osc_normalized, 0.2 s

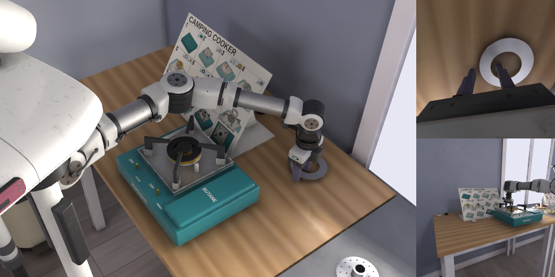R 760 -388 17, 0 0 -100, 99 -10 0, 46. Base. Camera -188 -697 1089, 60 40 -70, 55 -83 -1

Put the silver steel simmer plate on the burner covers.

[0.000, 0.001, -0.019, 0.004, -0.006, 0.000, 0.16, 0.000, 0.000, 0.000]
